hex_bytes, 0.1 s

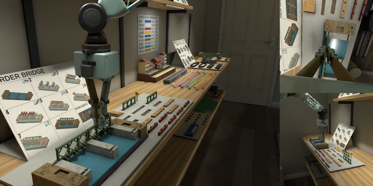R -138 321 726, -1 100 1, 89 1 -45, 5. Camera 430, 0 29 96, 100 0 0

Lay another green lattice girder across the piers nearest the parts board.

800800800800800800E63
